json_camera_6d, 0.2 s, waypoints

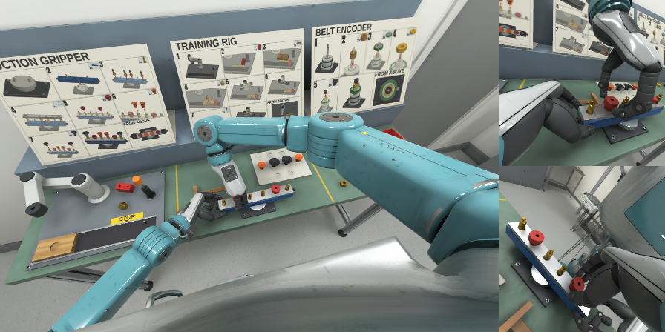R -37 95 583, 0 58 81, 42 74 -53, 30, tips 15 25 124, 21 69 125, 4 70 126. L -86 130 608, 76 20 62, 25 78 -57, 17, tips 15 -25 124, 14 -69 125, 6 -45 63. Base. Head -14 54. Camera 615, 0 -58 -81
{"right": {"position": [-0.037, 0.095, 0.583], "rotation": [0.907, -0.343, 0.244, 0.421, 0.739, -0.527], "gripper": 0.030, "thumb": [0.015, 0.025, 0.124], "index": [0.021, 0.069, 0.125], "middle": [0.004, 0.070, 0.126]}, "left": {"position": [-0.086, 0.130, 0.608], "rotation": [0.595, -0.587, -0.548, 0.254, 0.785, -0.565], "gripper": 0.017, "thumb": [0.015, -0.025, 0.124], "index": [0.014, -0.069, 0.125], "middle": [0.006, -0.045, 0.063]}, "base": [0.000, 0.000, 0.000], "head": [-0.250, 0.950]}

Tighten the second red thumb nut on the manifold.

{"right": {"position": [-0.038, 0.095, 0.583], "rotation": [0.913, -0.333, 0.237, 0.409, 0.743, -0.530], "gripper": 0.020, "thumb": [0.015, 0.030, 0.124], "index": [0.021, 0.066, 0.125], "middle": [0.004, 0.064, 0.125]}, "left": {"position": [-0.086, 0.131, 0.608], "rotation": [0.595, -0.588, -0.548, 0.253, 0.784, -0.566], "gripper": 0.001, "thumb": [0.019, -0.061, 0.110], "index": [0.021, -0.033, 0.109], "middle": [0.006, -0.045, 0.063]}, "base": [0.000, 0.000, 0.000], "head": [-0.251, 0.950]}
